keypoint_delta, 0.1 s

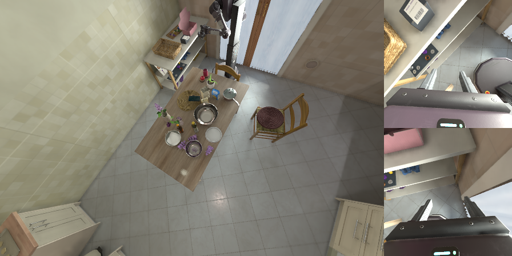R 182 1397 2396, -41 85 34, 64 0 77, 80. L -106 1385 1991, -35 90 28, 93 31 18, 56. Base. Camera 1544, -15 92 35, 99 16 0

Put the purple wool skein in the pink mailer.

R501500500 L501500500500499500500499500 B502502496
